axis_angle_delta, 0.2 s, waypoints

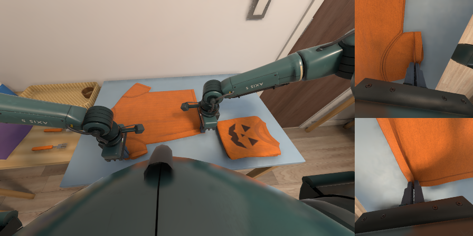R 403 -149 15, 1 0 -100, 100 0 1, 4. L 319 170 18, -1 0 -100, -100 0 1, 3. Base. Head -6 52. Camera 104 -7 487, 62 -6 -78, -10 -99 0

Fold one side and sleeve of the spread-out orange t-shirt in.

right position: 0.4 0.0 0.5; gripper: 0.0
left position: 1.0 0.0 1.5; rotation: 0.02 0.14 0.99 0.4; gripper: 0.6
base: 0.0 0.0 0.0
